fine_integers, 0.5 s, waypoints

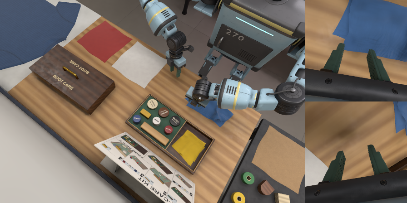R 339 -218 85, 7 20 -98, 35 91 22, 45. L 421 -39 60, -21 0 -98, -1 100 0, 45. Base. Camera 926 -31 969, -37 -19 -91, -56 82 6
33940,-21755,8549,5655,30359,3323,4504,42124,-3865,6010,213,-29308,-8,4506,0,0,0

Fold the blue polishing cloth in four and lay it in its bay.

33948,-21753,8533,5669,30360,3320,4504,42427,-3465,1458,222,-29306,-14,4506,-1,0,0
